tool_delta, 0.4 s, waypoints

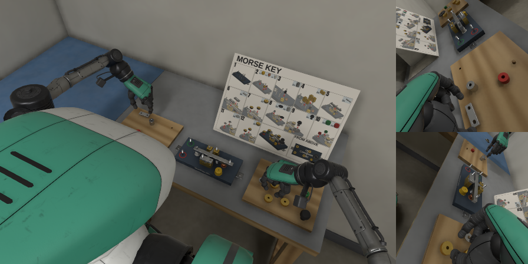R 230 772 417, 0 100 0, -77 0 64, 10, tips 16 29 124, 15 65 125, 6 43 74, -10 40 66, -21 39 59. L -212 795 786, -1 100 0, -91 -1 40, 33, tips 15 -14 124, 15 -80 125, 6 -44 74, -10 -40 66, -21 -39 60. Base. Camera 849, 0 77 64, 100 -1 0

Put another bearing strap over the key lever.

R500500499500500500501t500500500i500500500m500500500r500500499l500500500 L497499508500500500501t500500500i500500500m500500500r500500500l500500500 B500500500
